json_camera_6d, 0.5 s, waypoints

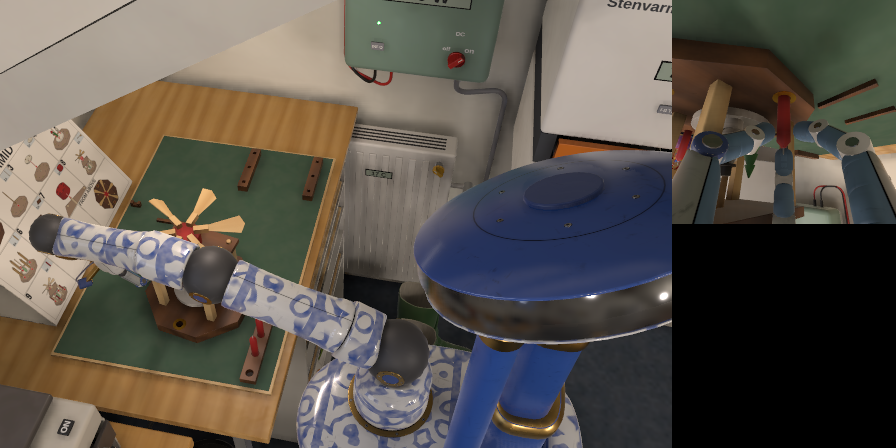R -378 81 1462, 53 25 81, -13 -92 37, 21, tips 0 -18 146, 17 9 147, -16 9 147. Base. Camera 2062, 0 -64 -77
{"arm": {"position": [-0.378, 0.081, 1.462], "rotation": [-0.836, 0.304, 0.457, -0.132, -0.919, 0.370], "gripper": 0.021, "thumb": [0.000, -0.018, 0.146], "index": [0.017, 0.009, 0.147], "middle": [-0.016, 0.009, 0.147]}, "base": [0.000, 0.000, 0.000]}

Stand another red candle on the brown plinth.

{"arm": {"position": [-0.399, 0.083, 1.435], "rotation": [-0.873, 0.275, 0.403, -0.135, -0.930, 0.341], "gripper": 0.025, "thumb": [0.000, -0.021, 0.146], "index": [0.017, 0.010, 0.147], "middle": [-0.018, 0.010, 0.147]}, "base": [0.000, 0.000, 0.000]}
